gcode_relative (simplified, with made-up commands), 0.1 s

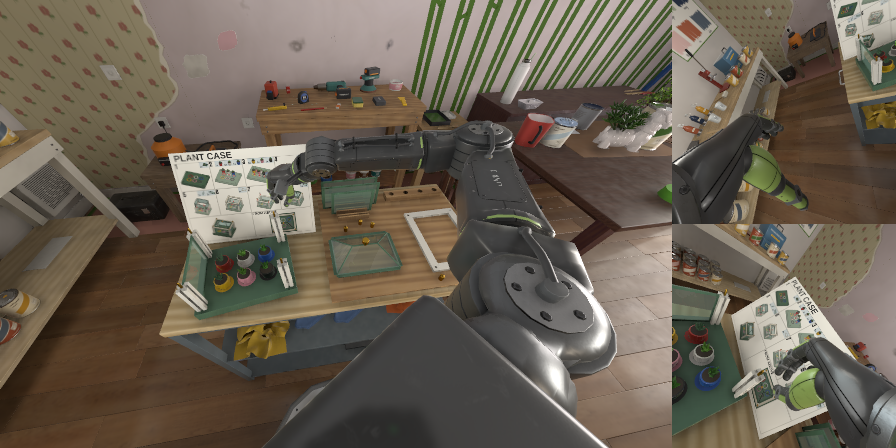R 549 -229 201, 16 5 -99, 94 29 17, 13, tips 15 33 124, 24 61 126, 6 61 125, -10 40 66, -21 39 60. L 279 425 344, 0 0 -100, -100 0 0, 96, tips 15 12 123, 21 -106 124, 4 -106 125, -13 -107 122, -28 -104 102. Base. Head -39 48. Camera 83 -49 624, 53 -42 -74, -63 -78 0

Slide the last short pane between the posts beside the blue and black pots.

T1 G91 G1 X-2.0 Y-20.9 Z-2.3 A0.4 B-0.3 C-4.0 S12.9
